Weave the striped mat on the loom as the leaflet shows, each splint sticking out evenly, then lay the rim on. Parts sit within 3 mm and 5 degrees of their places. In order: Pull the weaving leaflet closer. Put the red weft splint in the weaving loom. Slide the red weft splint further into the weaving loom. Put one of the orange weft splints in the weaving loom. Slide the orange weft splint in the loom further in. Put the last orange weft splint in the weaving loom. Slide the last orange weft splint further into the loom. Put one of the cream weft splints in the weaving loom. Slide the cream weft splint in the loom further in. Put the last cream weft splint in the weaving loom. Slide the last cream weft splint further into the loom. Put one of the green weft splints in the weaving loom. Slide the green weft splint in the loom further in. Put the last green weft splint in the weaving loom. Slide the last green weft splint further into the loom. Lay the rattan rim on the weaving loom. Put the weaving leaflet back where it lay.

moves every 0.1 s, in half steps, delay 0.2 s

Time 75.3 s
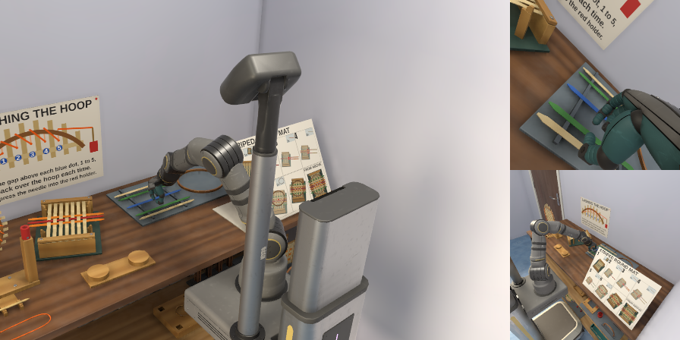C527 R436728628500600500439500579008t514525591i515553592m506537562e490642551

R522528518
hold
hold
hold
hold
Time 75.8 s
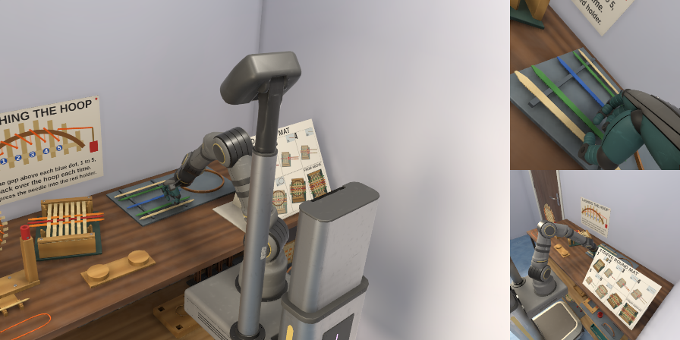C527 R445733635500600500433500574008t514525591i515553592m506537562e495642561

R497512501
R496524500502498501500e490508508
R497532501e489510515
R497532501e493508517
R500522500500500500500
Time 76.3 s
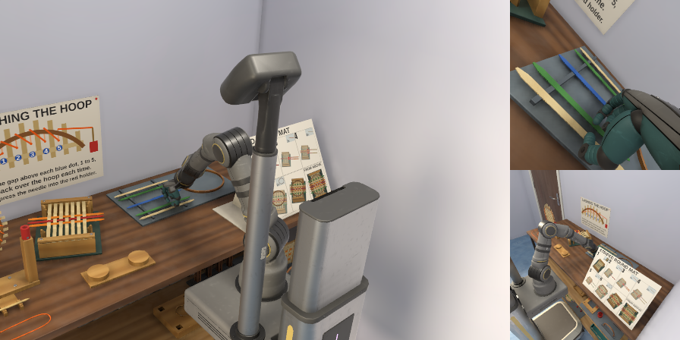C527 R445735635500600500433500574008t514525591i515553592m506537562e495642562

hold
R500504500
hold
Ri500501500
hold
Rt500505500i500495500
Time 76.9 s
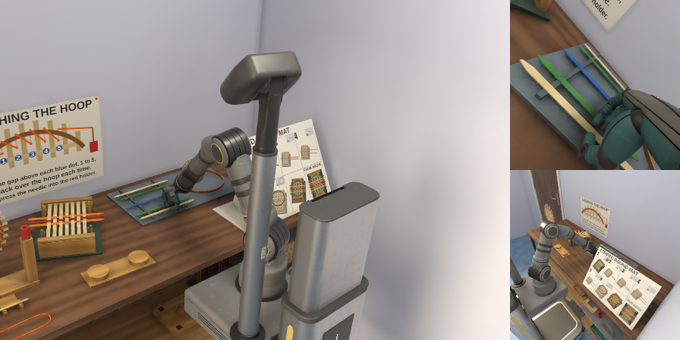C527 R445739635500600500432499574007t514525591i515553592m506537562e494643564

hold
hold
Rt500503500i500495500
Rt500499500i500495500
Rt500499499i500498499
Rt501502497i501497497m500500498
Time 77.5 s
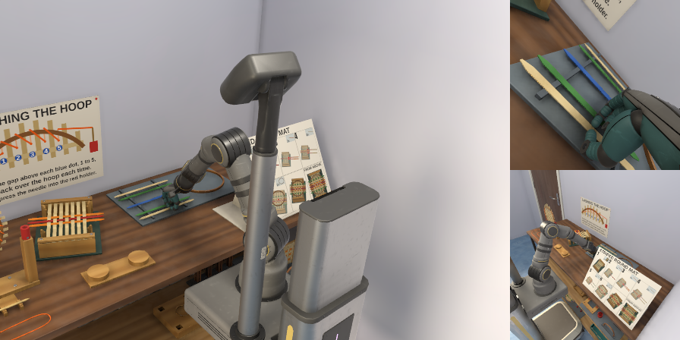C527 R445739635500600500432499574000t514529591i515548592m506537562e494643564

Rm500500497
R502498501t501506498i501496498
R502492501m500500497
R499482502m500500497
R499468502
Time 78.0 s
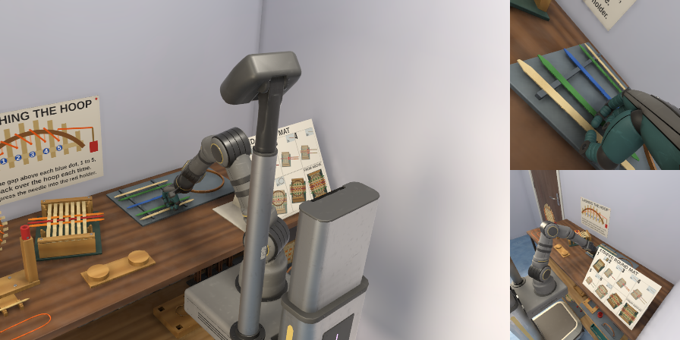C527 R445739635500600500432500574001t515528590i516547591m506537559e494643564

R499460502m500500497
R502458501
R502468501
R500480500m500500498
hold
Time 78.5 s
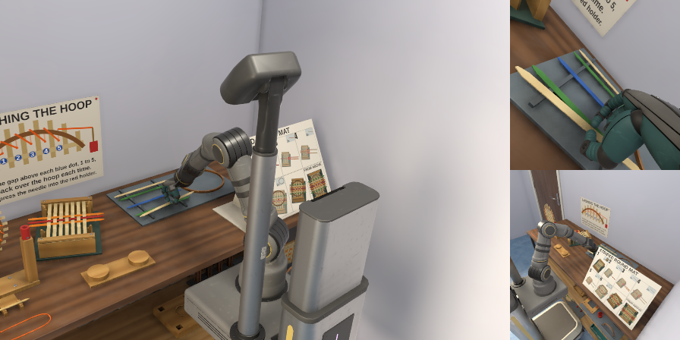C527 R445732635500600500432499574001t515529591i516547592m506537555e495642561

hold
Rm500501499
hold
Ri501495498m499498499
Rm499498499
hold
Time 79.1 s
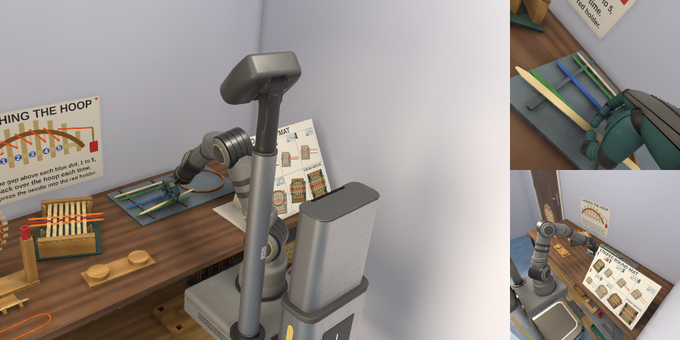C527 R445731635500600500432500574001t515529591i516547592m506538553e495642559

Ri500495497m500499500
hold
Rm500499501
hold
hold
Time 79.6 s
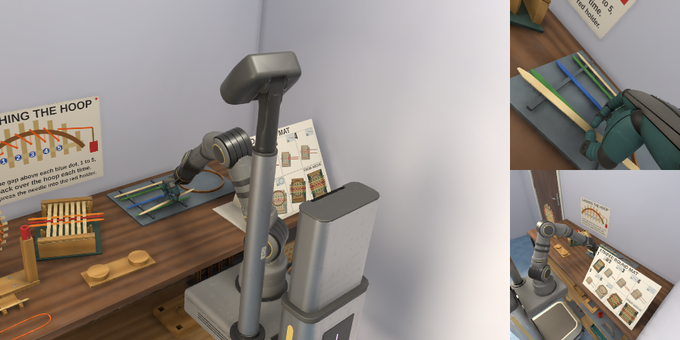C527 R445731635500600500432500574000t515529591i515547592m505535553e495642559

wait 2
R494496494499506502500
R484490484498512503500
R470482468495522504500
R458476457493530505500
R448472446491538507500
R444468442490542508500
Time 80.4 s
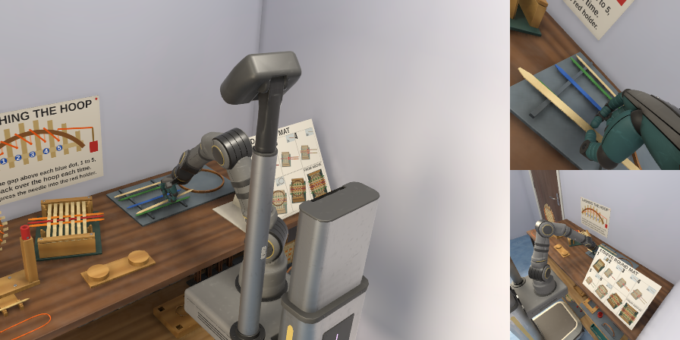C527 R443729633498600499437499577000t515528591i515547592m505535553e494641557

R439468439492542509500
R435470441492540509500
R427484446493532508500e448546423
R424498456496524507500
R431510467
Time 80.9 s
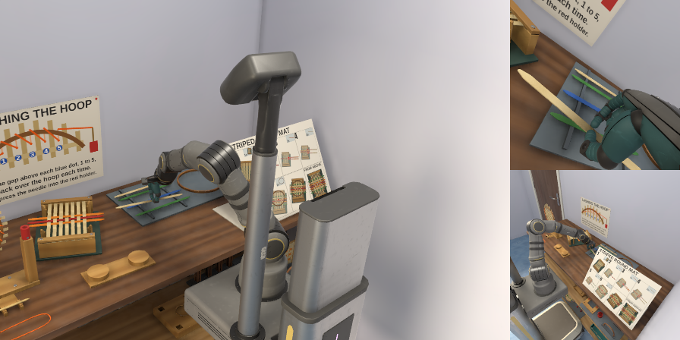C527 R431724621492600494460502591000t515528591i515547592m505535553e486645541

R443516478499506502500
R463514488
hold
hold
hold
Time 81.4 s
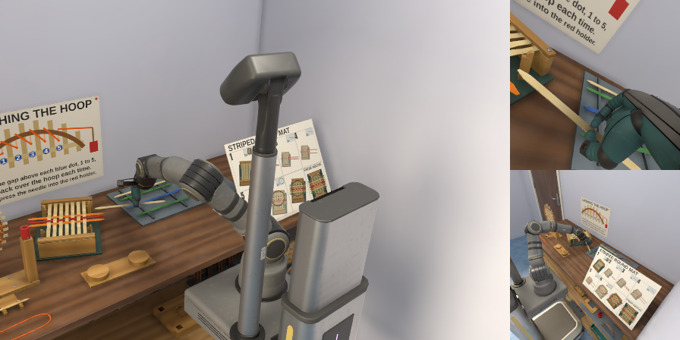C527 R418725614489599493470503595000t515528591i515547592m505535553e477653533

hold
R497500501497500501500
R493502500493500500500
R489504498
R488508497
R486506496
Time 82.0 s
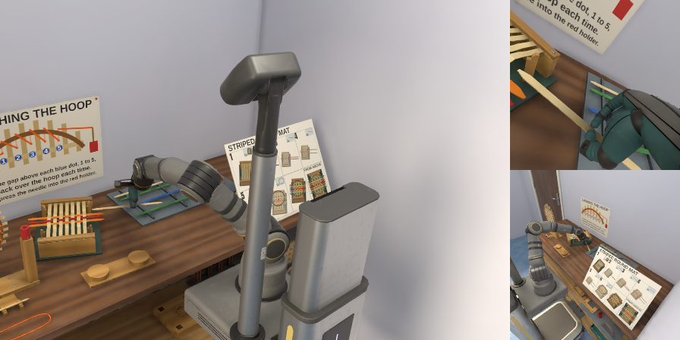C527 R416725614489599491470505595000t515528591i515547592m505535553e477654533

R486504496
R483500497
R480500495
R480502495
R480504495
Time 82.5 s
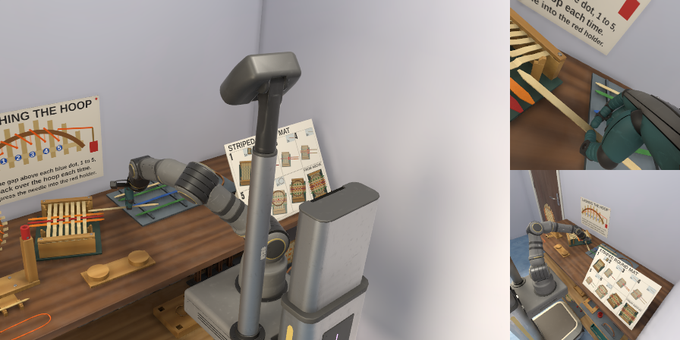C527 R413726613489599490470506595000t515528591i515547592m505535553e475655534

R481504496
R481504496
R481504496
R480502495
R476500493
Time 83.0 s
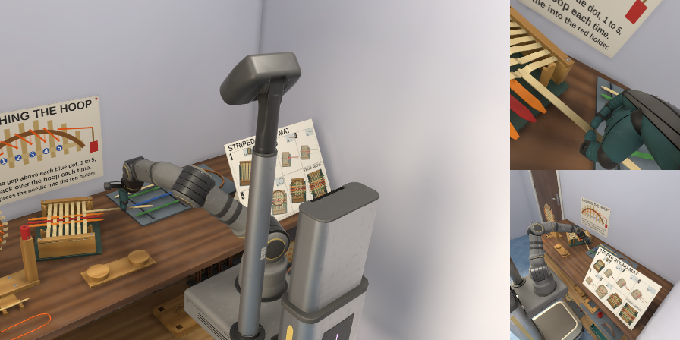C527 R409727612489599490470506595000t515528591i515547592m505535553e473658534

R475498492
hold
R489498498
hold
hold
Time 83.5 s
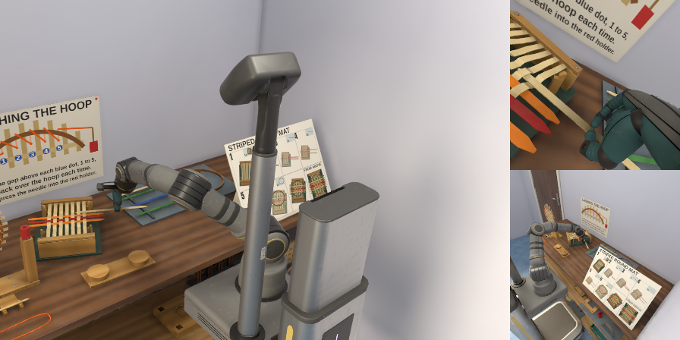C527 R405727610489599490470506595000t515528591i515547592m505535553e471660534

hold
R488498497
R475498492
R462500489
R456500488
R454500487
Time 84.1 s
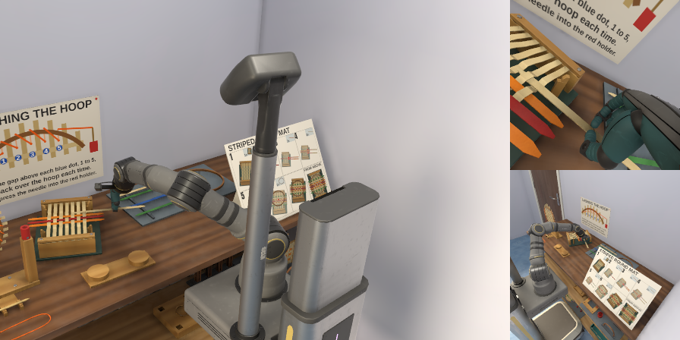C527 R403727610489599490470506595000t515528591i515547592m505535553e470661534

R453498486
R454498487
R459500487
R471500490
hold
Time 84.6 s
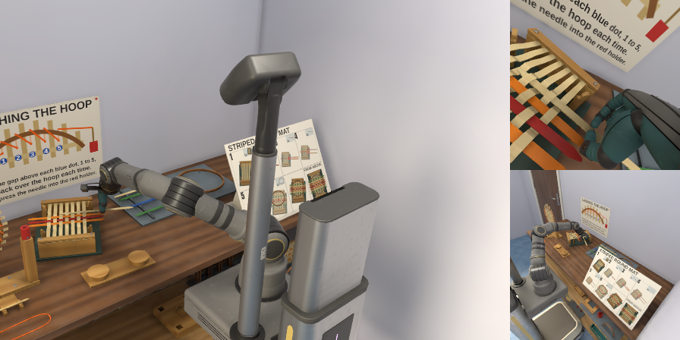C527 R393727607489599490470506595000t515528591i515547592m505535553e466667535

hold
hold
hold
R502498501t500503499i500497499
R502496501t500501500i500499500
R502494501t500499500i500501500
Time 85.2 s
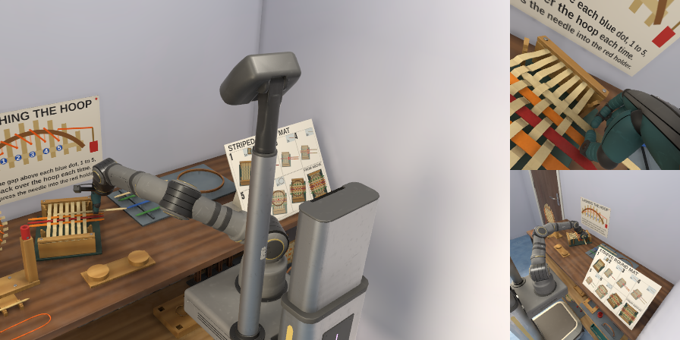C527 R390727605489599490470506595000t515528591i515547592m505535553e465669536

R502494501t500498500i500502500
Rt500497500i500503500
R503494502t500494500i499508499m500500504
R509484505501500498500t500497499m500500505
R521476508502500497500t500498500m500500505
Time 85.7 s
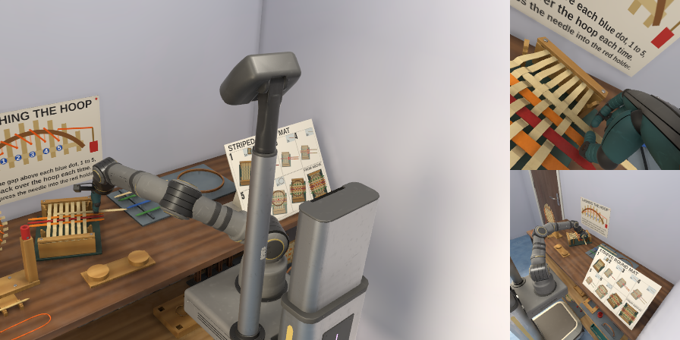C527 R390727605489599490470506595003t515526591i515549592m505535553e465669536

R549480515507500492500m500501504
R576490521512500488500m500502504e521478468
R593504524514500485500
R594510525514502485500m500501502
R570520520510502487500
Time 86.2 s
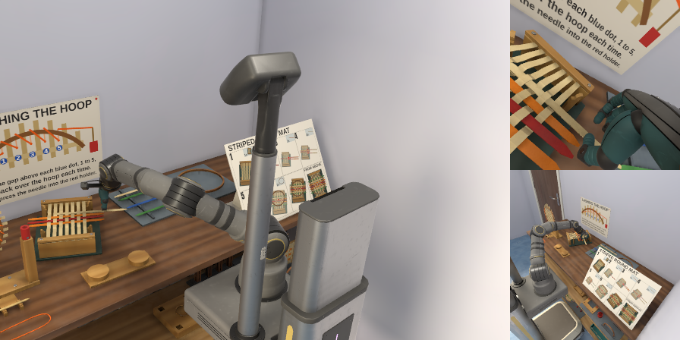C527 R398724608493600495470503595010t515524591i514555591m505536561e467665533

R541528513i500499500
R518524506
hold
hold
hold
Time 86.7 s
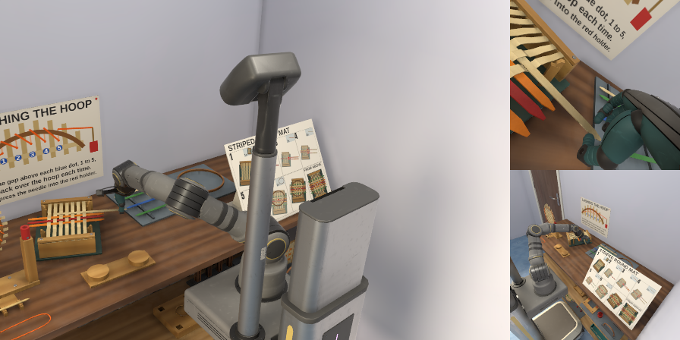C527 R409728611499600500470500596010t515523591i514555591m505536562e470664529

R502500501
hold
Rt500505499i501495500
R501498503
Rt500504500
Rt500502500i500495500
R501500503i500495500
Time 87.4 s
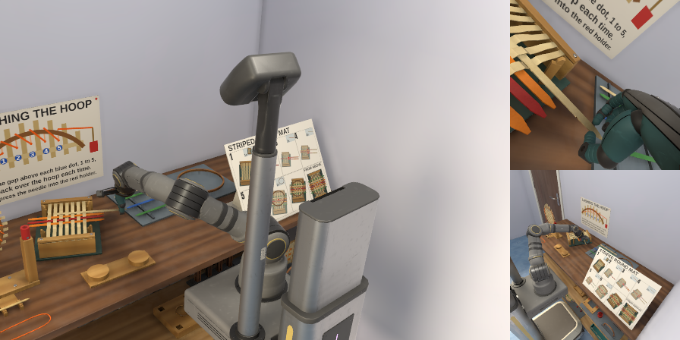C527 R409728610500600500471500596005t515526590i515552592m505536562e470664529

Rt500501500i500495500
Rt500503500i501495500
Rt500500499i500499499
Rt501503498i501497498m500500499
Rm500500497
R497498501t501505498i501496498
R490494501t500504498m500500497
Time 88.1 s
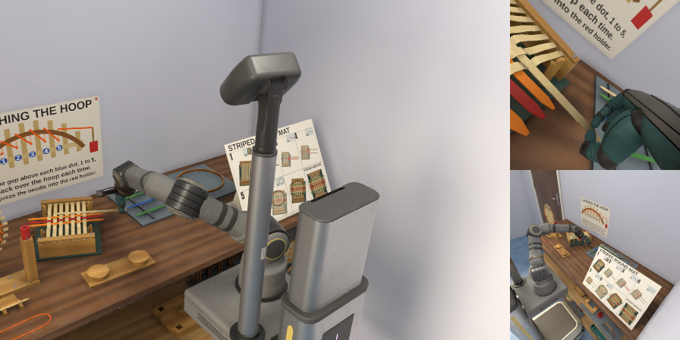C527 R409728611500600500471500596001t515528590i516547592m505536561e470664529

R478492499m501500497
R465494493
R453496489
R448498486m500501498
R446498485
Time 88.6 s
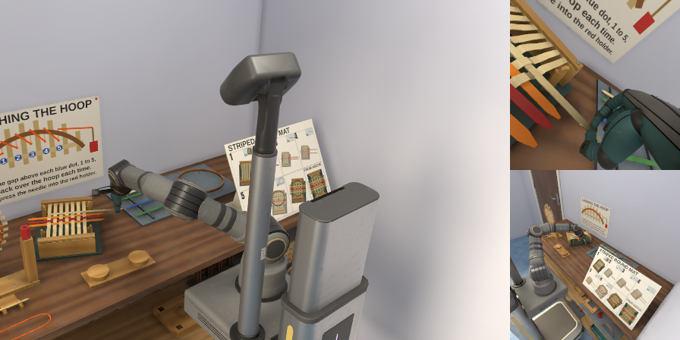C527 R405727610500600500471500596000t515529590i516546592m506536557e469665530

R446500485
R453500486
R460500488
R474500494
R486500496
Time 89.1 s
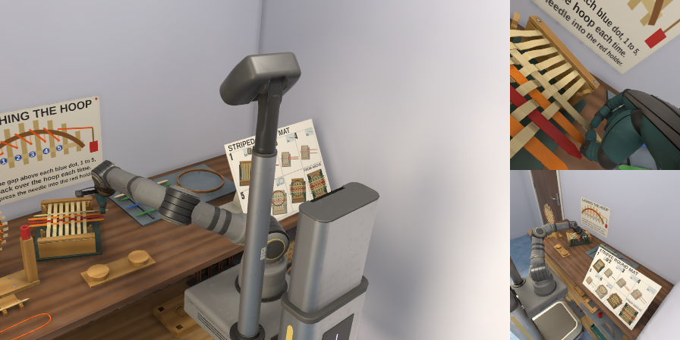C527 R394727607500600500471500596001t515529590i516547592m506537555e465671532

hold
hold
hold
R500496500t500502499i500498499
Rt499500500i500499500
R500494500t500499500i500501500
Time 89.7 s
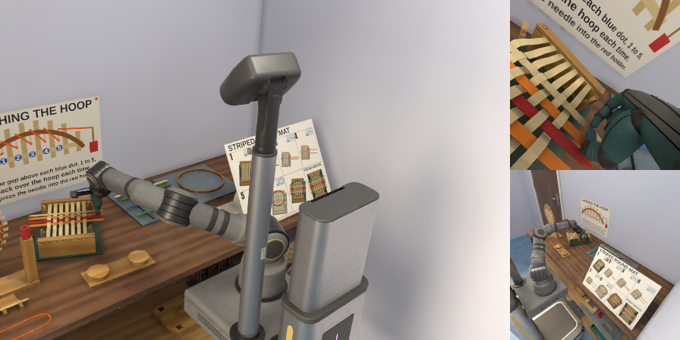C527 R392728606500600500471500596001t515529590i516547592m506537555e463673533

R502494501t500498500i500502500
Rt500497500i500503500
R502494501t500496500i499506500m500500503
R502482504t500499500m500500505
R506468513500498500500
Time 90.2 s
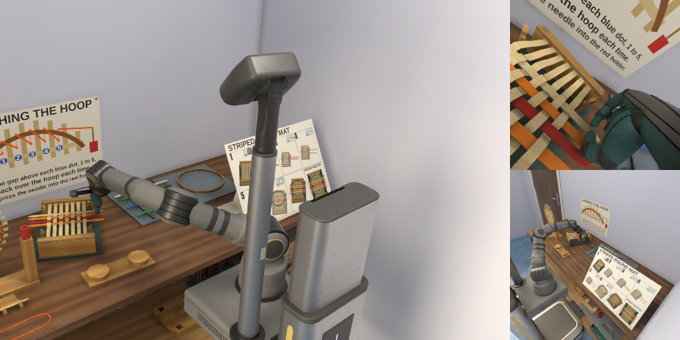C527 R391727606500600500471500596004t515527590i516548592m506537555e464673533

R519468543500492500500m500500504
R533478577500484500500
R545494605500478500500m500500502e506472557
R550504620500476500500
R555512625500474500500
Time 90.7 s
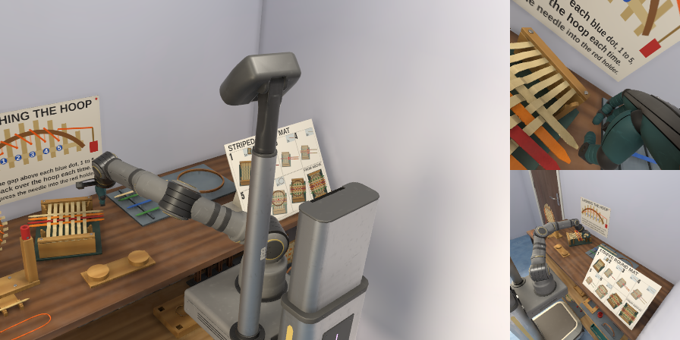C527 R394722613500600500466500594007t514526590i515553592m506537561e465669536

R556514626500474500500
R556512626502474501500
R555512627502474501500
R554512626502474501500
R555514627499474502500
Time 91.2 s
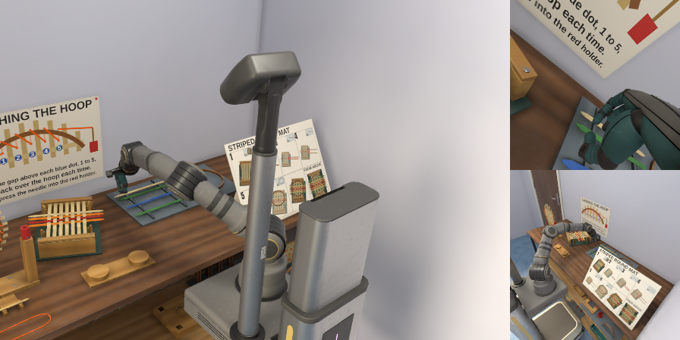C527 R404725635500600500451501587007t514526590i515553592m506537562e467665553

R554516622499474502500
R552520614501476503500
R538530585502482501500
R524536554
R511530525
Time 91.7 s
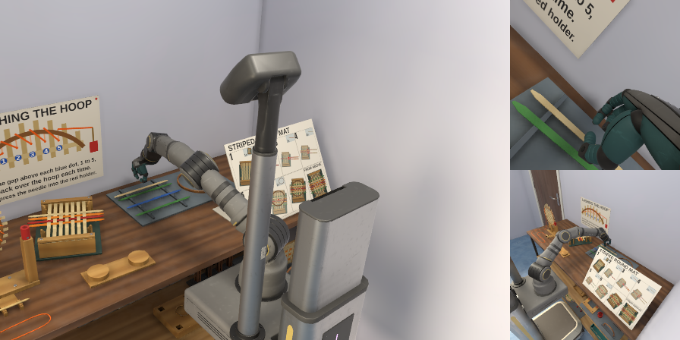C527 R415728662500600500435500576007t514526590i515553592m506537562e473668576

hold
R502506504
hold
hold
hold
